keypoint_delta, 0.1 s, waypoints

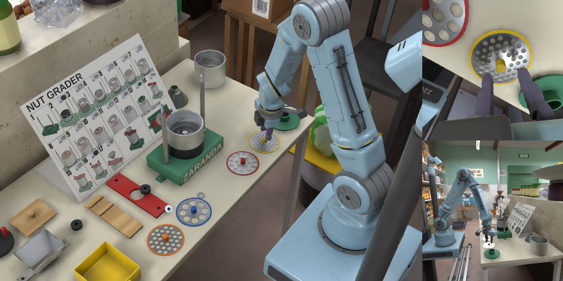R 167 1051 1091, 0 100 0, -27 0 96, 32. Base. Camera 1091, 0 70 71, 100 0 0

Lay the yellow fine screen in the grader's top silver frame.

R496516502497499509503499490 B500500500
